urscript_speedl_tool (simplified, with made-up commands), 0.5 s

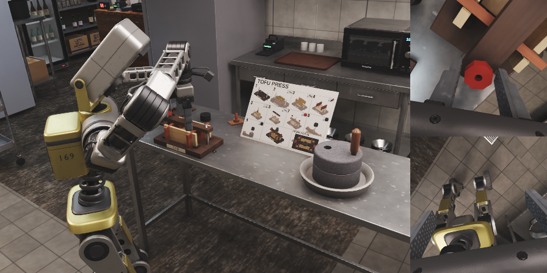R -93 500 1125, 0 100 0, 26 0 -97, 110. L -231 772 1825, 0 100 1, -24 1 -97, 42. Base. Camera 1760, -3 45 89, 100 6 0

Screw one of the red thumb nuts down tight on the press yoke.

right: speedl(in_tool([0.000, 0.000, 0.000, 0.00, 0.00, 0.00]), a=5)
right: rq_move(0)
left: speedl(in_tool([-0.001, 0.000, 0.000, 0.00, 0.00, -0.09]), a=5)
left: rq_move(158)
set_base([0.000, 0.000, 0.000])
